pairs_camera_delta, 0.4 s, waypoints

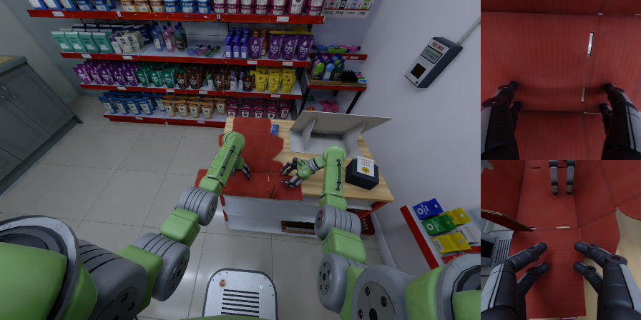R 227 90 851, -61 42 67, 11 -79 60, 41, tips 19 -29 147, 18 29 146, -18 28 146, -18 -28 147. L -28 78 892, 0 62 79, -100 -7 6, 126, tips 18 74 147, 18 -74 147, -18 -74 146, -18 74 146. Base. Head 5 52. Camera 1624, 0 -62 -78

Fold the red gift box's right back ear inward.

R: position x=+18 y=-48 z=+48 rotation rx=+0.8 ry=+8.6 rz=+21.0 grip=-1 thumb thumb_x=+0 thumb_y=+0 thumb_z=+0 index index_x=+0 index_y=+0 index_z=+0 middle middle_x=+0 middle_y=+0 middle_z=+0 ring ring_x=+0 ring_y=+0 ring_z=+0 | L: position x=+1 y=+6 z=+5 rotation rx=-0.2 ry=-0.1 rz=-0.3 grip=-9 thumb thumb_x=+1 thumb_y=-3 thumb_z=+1 index index_x=+0 index_y=+2 index_z=+1 middle middle_x=+0 middle_y=+2 middle_z=+0 ring ring_x=+0 ring_y=-3 ring_z=+1 | base forward=+0 left=+0 turn_left=+0.0
